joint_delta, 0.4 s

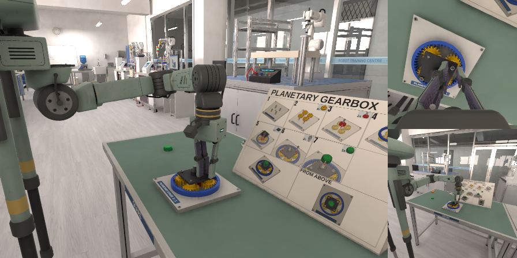R joints -9 95 83 107 83 96 59, 562 -338 64, 0 0 -100, 38 -93 0, 18. Torso joints 618. Base. Camera 233 -858 354, 47 84 -27, 87 -49 0

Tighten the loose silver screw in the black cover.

R502522516487485478002500 T499 B500500500
